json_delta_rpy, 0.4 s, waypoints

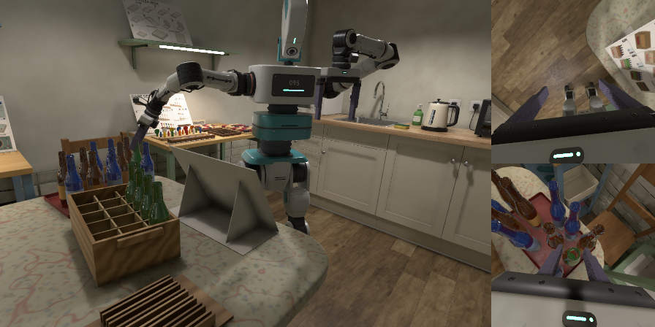R -31 -697 930, -13 -48 -87, -97 26 0, 52. L 439 37 1129, 0 0 -100, 0 -100 0, 128. Base. Camera 1362 -559 1250, -92 27 -28, 27 96 4

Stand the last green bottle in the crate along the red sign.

{"right": {"position": {"x": 0.2, "y": 0.8, "z": -4.5}, "grip": 0.14}, "left": {"position": {"x": 0.0, "y": 0.1, "z": 0.0}}, "base": {"forward": 0.1, "left": 0.0, "turn_left": 0.0}}
